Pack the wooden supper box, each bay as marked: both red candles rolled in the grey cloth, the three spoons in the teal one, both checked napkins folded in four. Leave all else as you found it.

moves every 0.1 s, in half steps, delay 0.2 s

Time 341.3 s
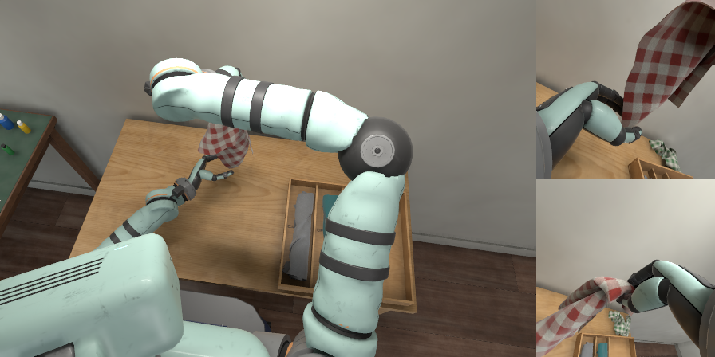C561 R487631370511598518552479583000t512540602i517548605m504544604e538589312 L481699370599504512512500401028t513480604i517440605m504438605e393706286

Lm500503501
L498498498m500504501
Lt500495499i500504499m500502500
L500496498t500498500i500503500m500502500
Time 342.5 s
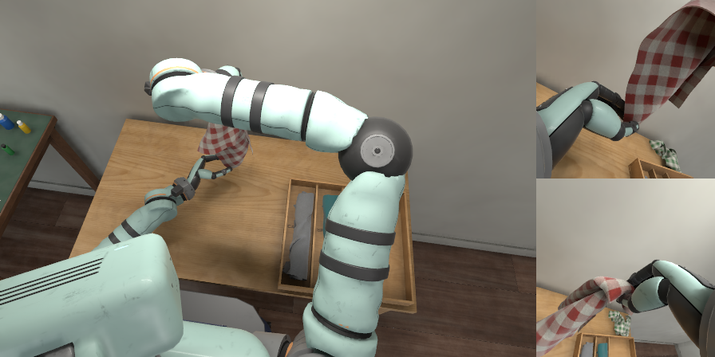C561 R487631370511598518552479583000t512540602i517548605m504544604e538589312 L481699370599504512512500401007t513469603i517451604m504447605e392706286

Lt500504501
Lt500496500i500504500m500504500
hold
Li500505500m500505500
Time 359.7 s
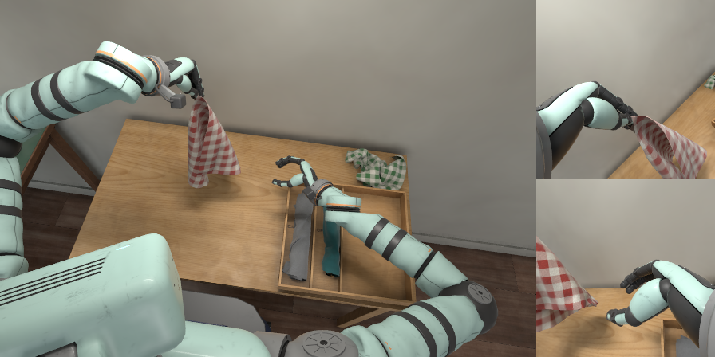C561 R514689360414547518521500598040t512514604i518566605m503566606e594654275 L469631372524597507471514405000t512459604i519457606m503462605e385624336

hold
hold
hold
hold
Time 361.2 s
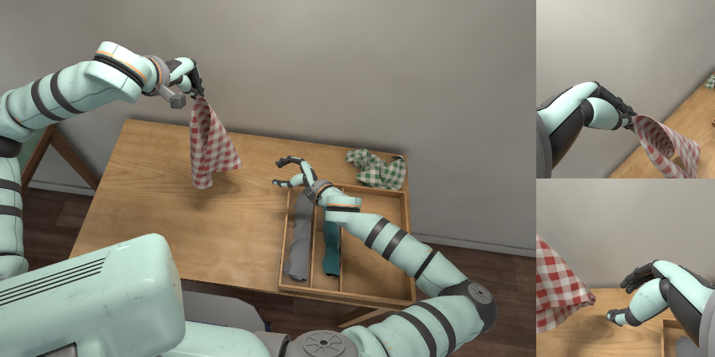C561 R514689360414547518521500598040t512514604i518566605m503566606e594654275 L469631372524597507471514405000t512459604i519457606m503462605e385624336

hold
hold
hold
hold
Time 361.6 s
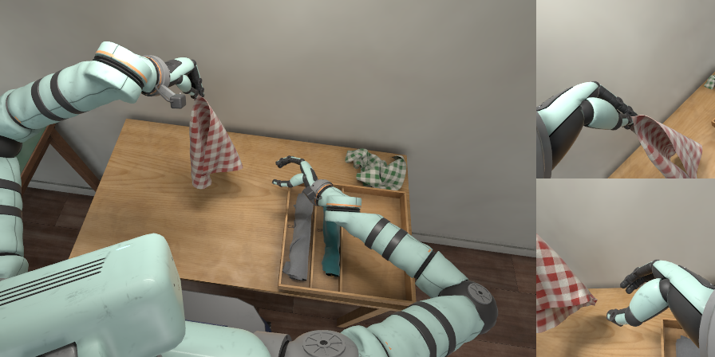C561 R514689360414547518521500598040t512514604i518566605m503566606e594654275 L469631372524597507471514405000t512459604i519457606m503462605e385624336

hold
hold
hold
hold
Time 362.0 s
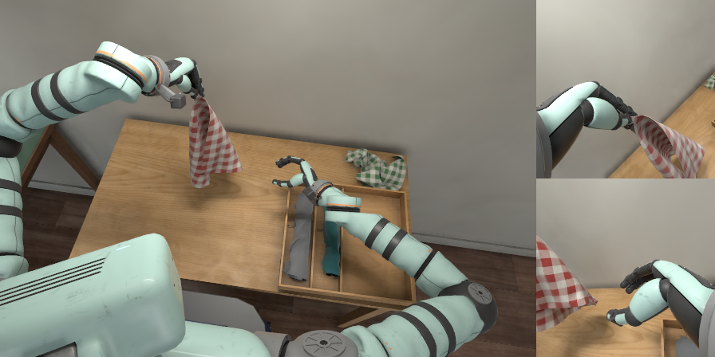C561 R514689360414547518521500598040t512514604i518566605m503566606e594654275 L469631372524597507471514405000t512459604i519457606m503462605e385624336

hold
hold
hold
hold
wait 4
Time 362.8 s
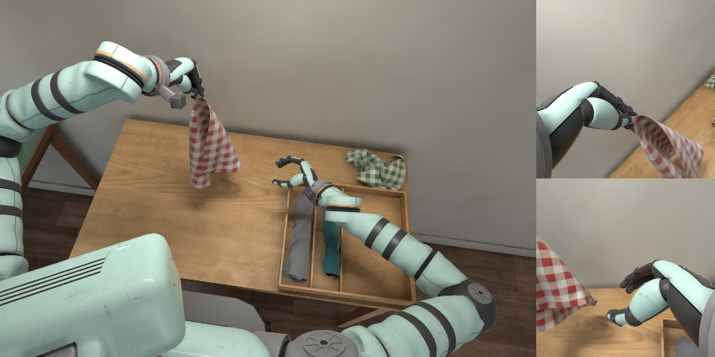C561 R514689360414547518521500598040t512514604i518566605m503566606e594654275 L469631372524597507471514405000t512459604i519457606m503462605e385624336

hold
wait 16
R494494495500508500500 L500498500500494500500
R495492491500516500500 L502498500500488498500
R497490488502518500500 L504496500500486498500
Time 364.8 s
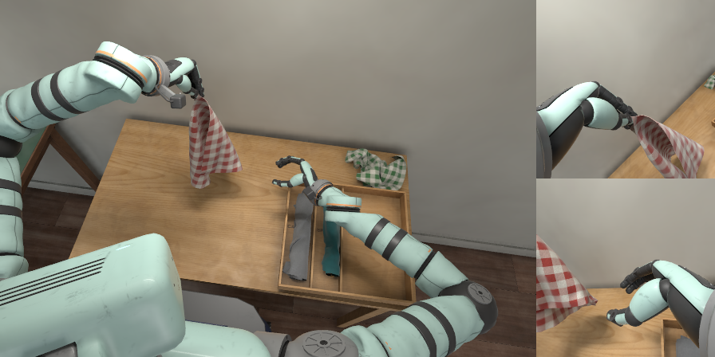C561 R514689360414547520523500597040t512513604i518566605m503566606e594656274 L470632372523597508473514405000t512459604i519457606m503462605e385623336

R497488488502518502500 L504496500500486500500
R497488488502518502500 L506496503498486500500
R497488488502518502500 L506496505498484498500
R495488488500518502500 L506498505500484498500
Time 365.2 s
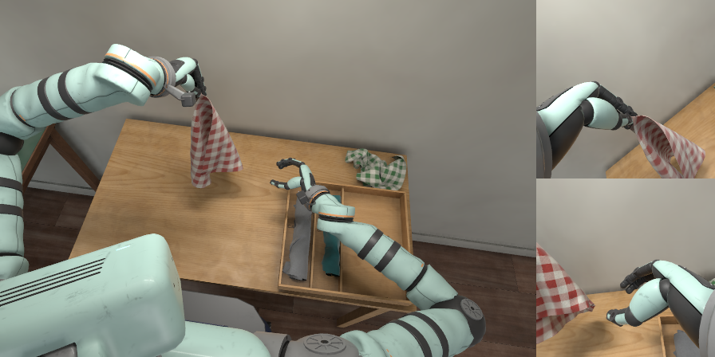C561 R514687358417546532536500593040t512513604i518566605m503566606e592665269 L471631373523597509483513402000t512459604i519457606m503462605e388620337

R495488488500518502500 L506496505500486498500
R495486486502516500500 L506496505500486500500
R493484485502516500500e486524495 L506496503500486500500
R493484485502518502500e484526497 L508498503498484498500e522496504
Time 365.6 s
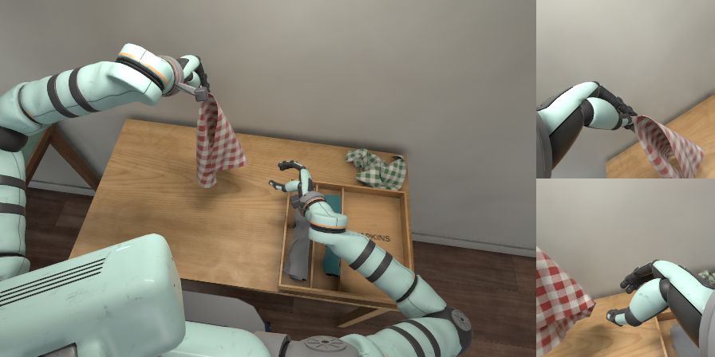C561 R513685356422545543548500588040t512513604i518566605m503566606e590672266 L473631375523597511495513401000t512459604i519457606m503462605e391618337

R495484486502518502500 L508498505498484498500
R495486486500518500500 L508496505500486500500
R495484488500518500500 L508496505500486500500
R495484488502518502500 L508498505500486498500
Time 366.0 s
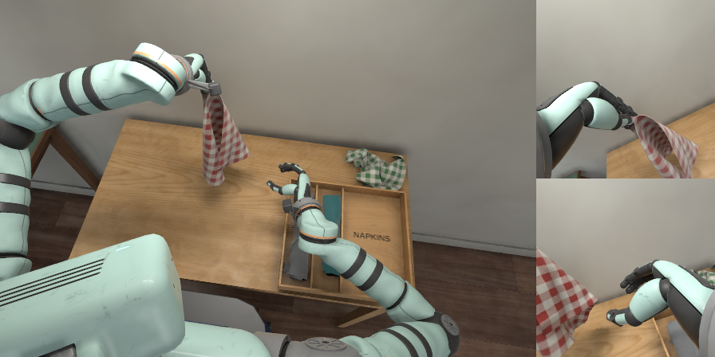C561 R513682353428544554560500580040t512513604i518566605m503566606e586678265 L475631376522597513507512401000t511459604i519457606m503462605e396616338

R495484490502518502500e466544499 L508496505500484498500
R493484489502518500500e458548500 L508496505500484498500
R495486491502518500500i500499500m500499500e454546500 L508496505500486498500
R495484491502518500500e444550499 L508498505500486500500
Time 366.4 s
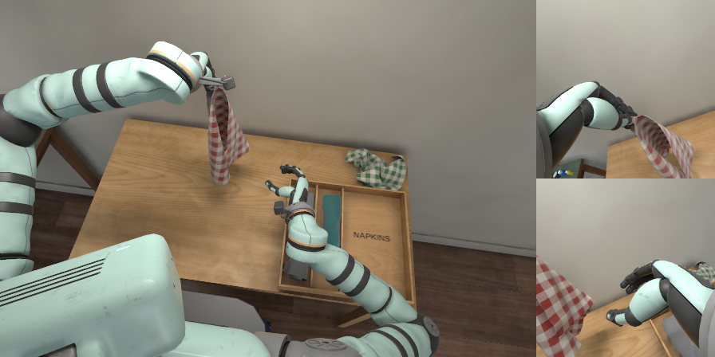C561 R512679352436543564570500571040t512513604i518566605m503566606e579687265 L477631378522596515518511402000t511459604i519457606m503462605e400613338

R493484491502518500500t500502500e434554498 L508498505500484500500
R489484493502518502500t500501500m500499500e424554499 L508496505500482498500
R486484495502518502500e419548503 L510496503500482498500
R486482495502518500500i500499500m500499500e427536509 L512496505502484500500
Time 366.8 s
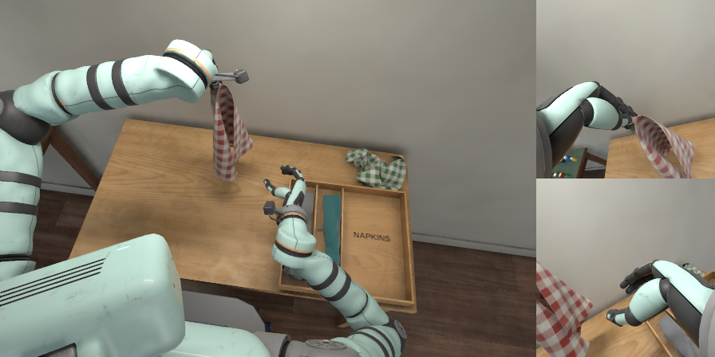C561 R511676351445541572579500561038t513514604i517565605m503565606e565698265 L479631380520596517530510405000t511459604i519457606m503461605e405610338

R484482495502518500500e436524514 L512496505502484500500
R484482497502518500500t500505500i500497500m500498500 L512498505500482500500
R482482496502518500500t500502500i500498500e431518512 L514498505500482500500
R482482496502518500500t500505499i500497499m500498499 L512498505500484498500
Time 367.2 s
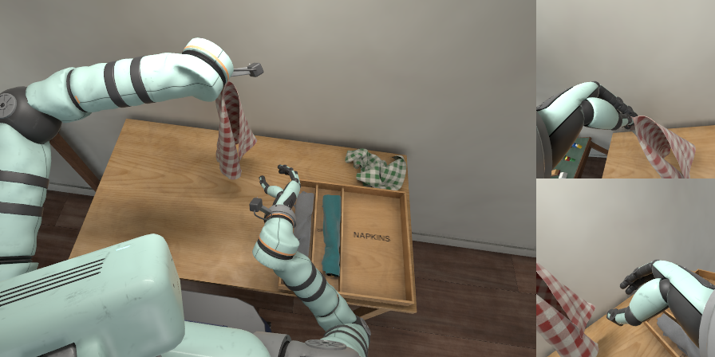C561 R509672350455540580587500549036t513515605i517564605m503564605e550705267 L482631382518596520542511410000t511459604i519457606m503461605e412607337

R482484494502518500500t500501500i500499500m500499500 L512496505502484498500
R482484496502518500500t500499500 L510496505502484500500
R484484497502518500500t500499500i500501500 L510496503500484500500
R484486497502518502500i501500500m500499500 L510498503500484498500
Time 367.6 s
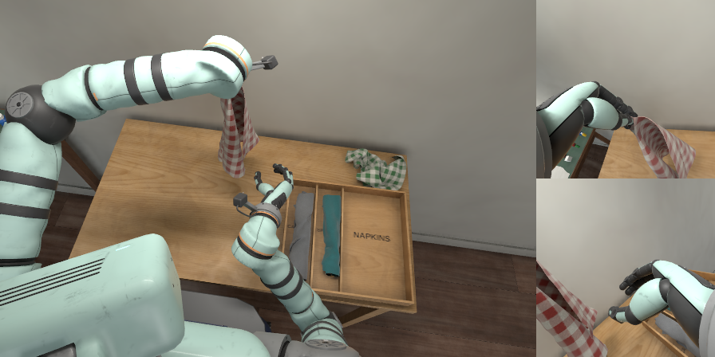C561 R506669350467539586593499537031t513518604i517562605m503562605e536707270 L485631383516596522553511416000t512459604i519457606m503462604e419605335

R486488497502518502500 L508496503502482498500
R488490497502518500500t500504500i500497500m500498500 L506496503502482500500
R490492497502516500500t500501500i500499500m500499500 L504496500502484500500
R494494497502510500500t500504500i499498500m500498500 L502496498
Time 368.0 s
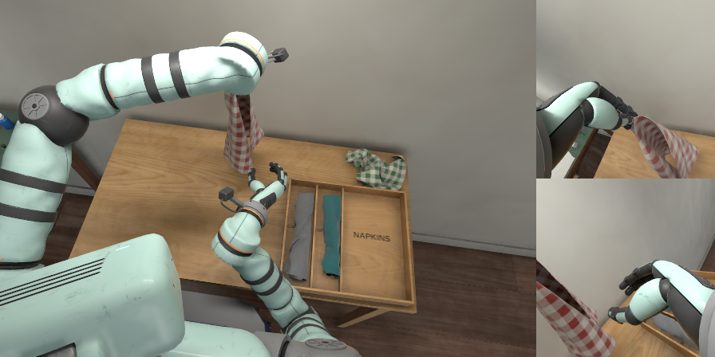C561 R503667350479538590597500523031t513518604i518561605m503561605e525707272 L487632385513596524564510424000t512459604i519457606m503462604e426603334

Rt500499500i500501500m501500500
Rm500501500e503498506
Ri500501500m500501500
hold
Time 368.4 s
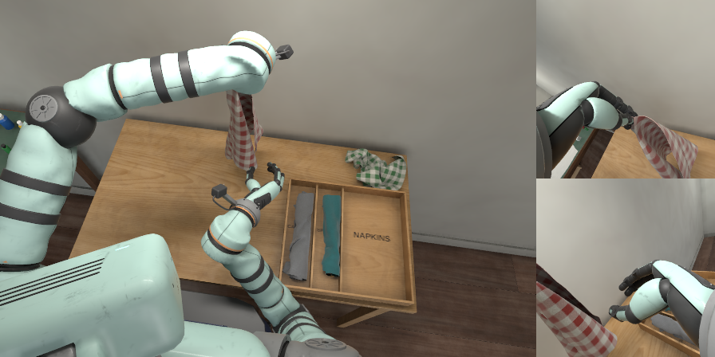C561 R503667350483537591598500519028t513520604i518560605m504560605e523707272 L487631385512596525567511427000t512459604i519457606m503462604e428602333

hold
hold
hold
hold
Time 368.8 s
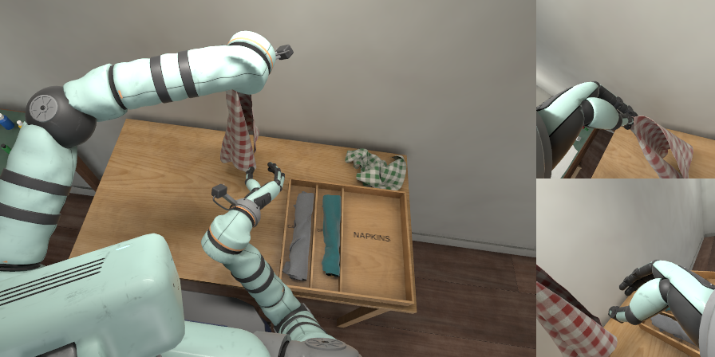C561 R503667350483537591598500519030t513519604i518561605m503561605e523707273 L487631385512596525567511427000t512459604i519457606m503462604e427602333

hold
hold
hold
hold
hold
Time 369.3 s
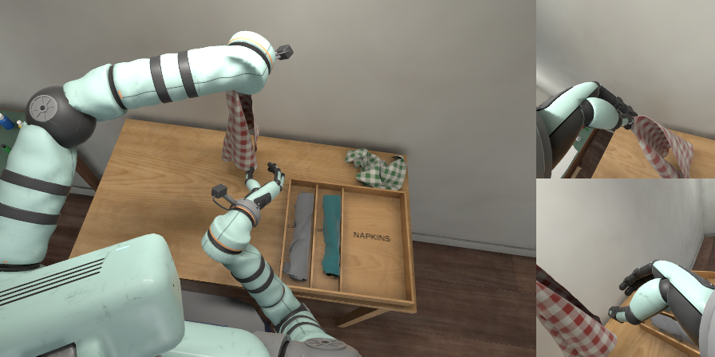C561 R503667350483537591598500519030t513519604i518561605m503561605e523707273 L487631385512596525567511427000t512459604i519457606m503462604e427602333

hold
hold
hold
hold
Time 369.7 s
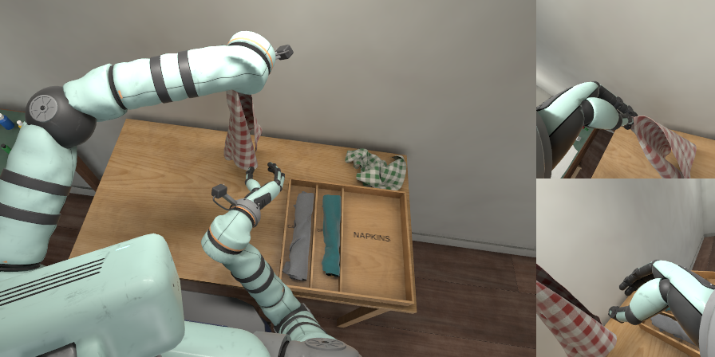C561 R503667350483537591598500519030t513519604i518561605m503561605e523707273 L487631385512596525567511427000t512459604i519457606m503462604e427602333

hold
hold
hold
hold
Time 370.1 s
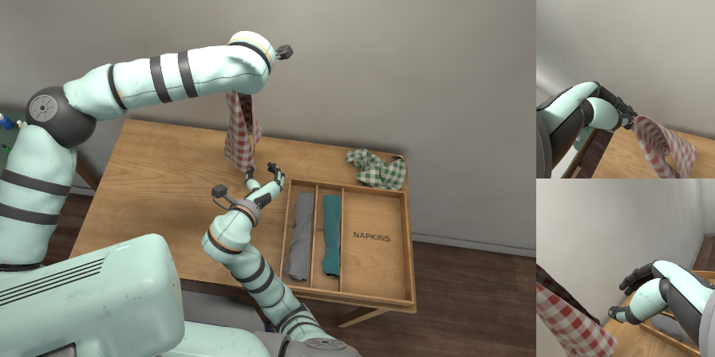C561 R503667350483537591598500519030t513519604i518561605m503561605e523707273 L487631385512596525567511427000t512459604i519457606m503462604e427602333

hold
hold
hold
hold
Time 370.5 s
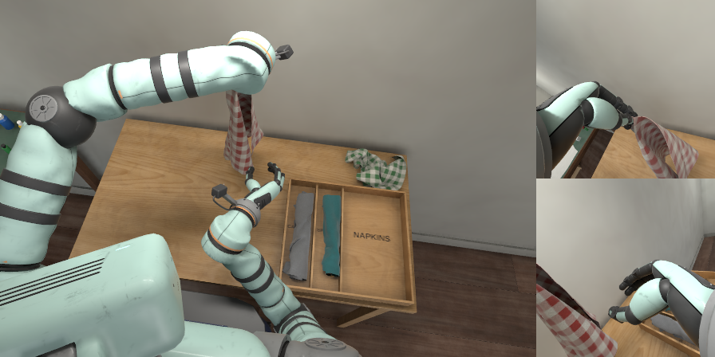C561 R503667350483537591598500519030t513519604i518561605m503561605e523707273 L487631385512596525567511427000t512459604i519457606m503462604e427602333

hold
hold
hold
hold
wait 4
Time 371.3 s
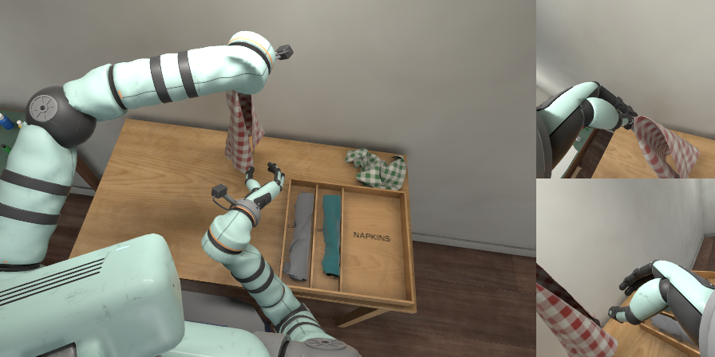C561 R503667350483537591598500519030t513519604i518561605m503561605e523707273 L487631385512596525567511427000t512459604i519457606m503462604e427602333

hold
hold
hold
hold
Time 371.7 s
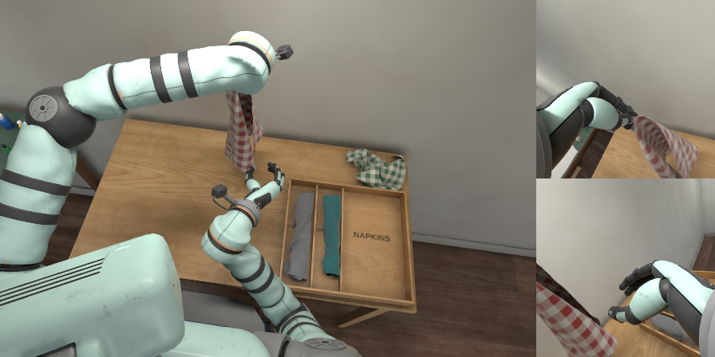C561 R503667350483537591598500519030t513519604i518561605m503561605e523707273 L487631385512596525567511427000t512459604i519457606m503462604e427602333

hold
hold
hold
hold
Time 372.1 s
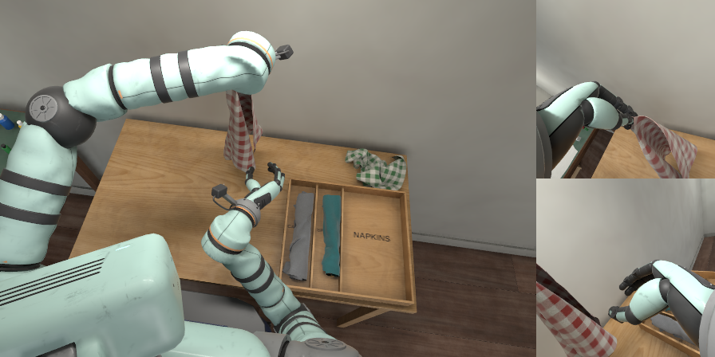C561 R503667350483537591598500519030t513519604i518561605m503561605e523707273 L487631385512596525567511427000t512459604i519457606m503462604e427602333

hold
hold
hold
hold
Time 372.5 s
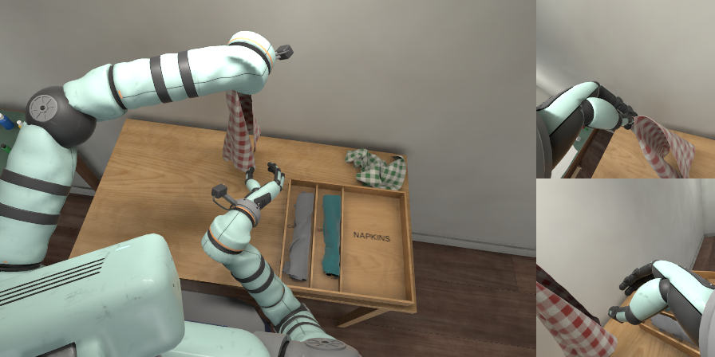C561 R503667350483537591598500519030t513519604i518561605m503561605e523707273 L487631385512596525567511427000t512459604i519457606m503462604e427602333

hold
hold
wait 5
R495492512500504500500m500499500
R492486525500508500500t501506499i500497499m500498499e485484535
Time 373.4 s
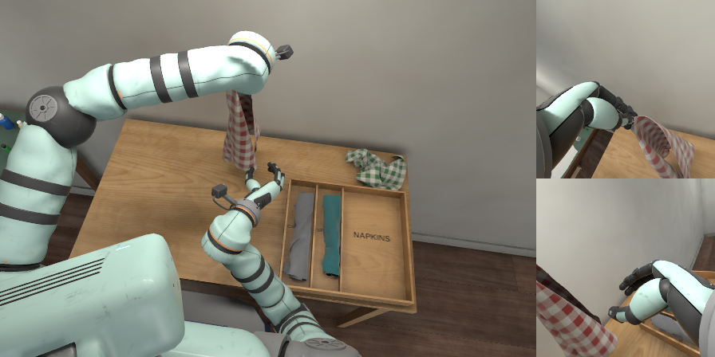C561 R503667350483537591598500519030t513519604i518561605m503561605e523707273 L487631385512596525567511427000t512459604i519457606m503462604e427602333

R487482535500510500500t500501500i500498500m500498500e490476549
R486480543500510500500t500504500i500497500m500498500e489472555
R484478547500508500500t501512498i500493499m500496499e489470555
R486480547500508500500t500502500i500497500m500497500e491468553
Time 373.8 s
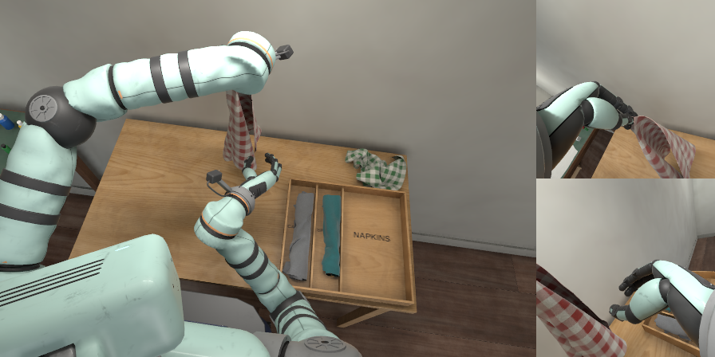C561 R501664358489538592599500512025t513521604i518559605m504559605e520702282 L487631385512596525567511427000t512459604i519457606m503462604e427602333

R488482543500508500500t500503500i500497500e496468550
R490488541500508500500t500508498i500494499m500496499e500470544
R494492540t500499500i500501500m500499500e509472539
R497496538t500495501i500502501e513476531
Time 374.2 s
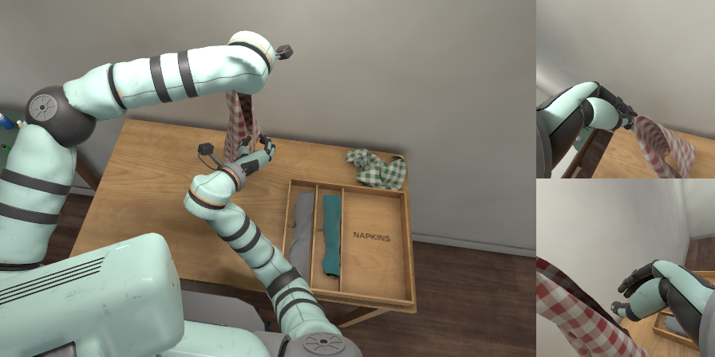C561 R498661369495538592600500505014t513528603i518553605m504556605e518695293 L487631385512596525567511427000t512459604i519457606m503462604e427602333

R499500538
R499500538
R497500536
R497502530
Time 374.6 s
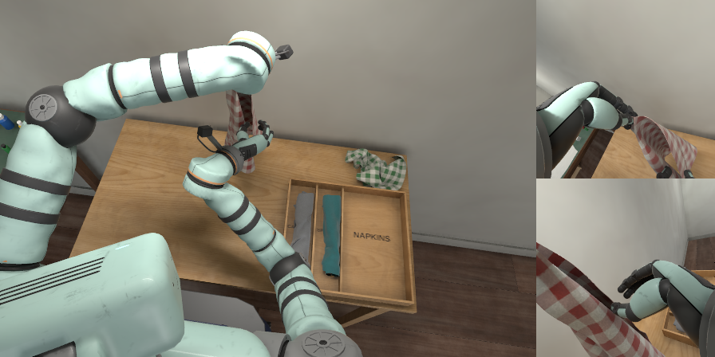C561 R498661378496538592600500505019t513524604i518555606m504555605e520691299 L487631385512596525567511427000t512459604i519457606m503462604e427602333

R498502522e497494506
R499504512e494500499
R500508502
R500512496
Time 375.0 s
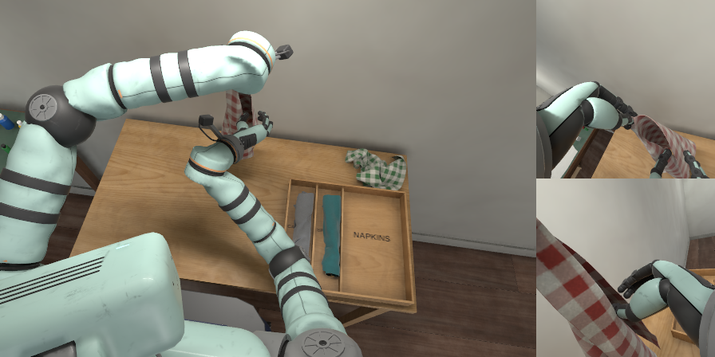C561 R498662384496538592600500505020t513523604i518555606m504555605e520689301 L487631385512596525567511427000t512459604i519457606m503462604e427602333

R501516494
R501520492
R501522490
R501526490
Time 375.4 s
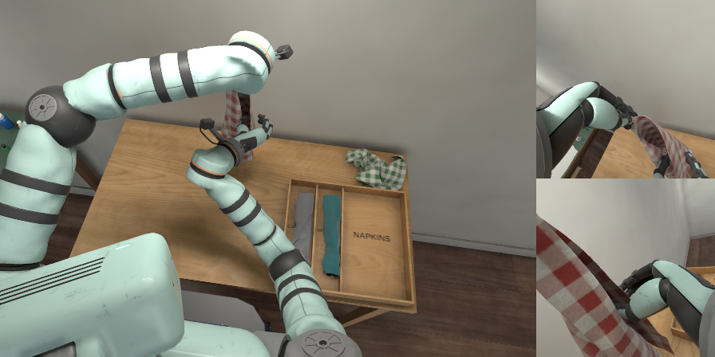C561 R498666383495538592600500505020t513523604i518555606m504555605e520691299 L487631385512596525567511427000t512459604i519457606m503462604e427602333

R501528490
R501528488
R501526488e500514480
R501524490e496514480
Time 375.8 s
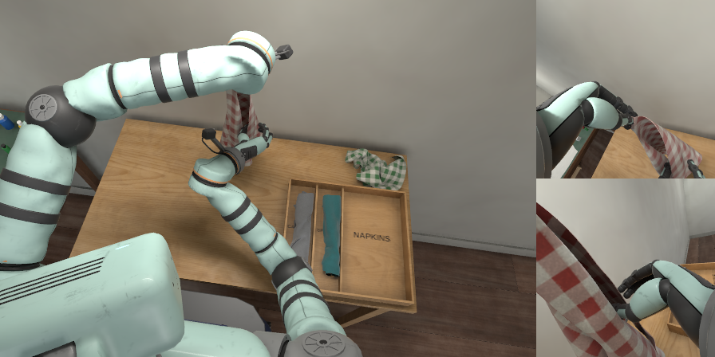C561 R498673381495538593600500505020t513523604i518555606m504555605e522694295 L487631385512596525567511427000t512459604i519457606m503462604e427602333

R501522490e497512484
R501524490e501512484
R501524490e501512484
R501522490e499512484
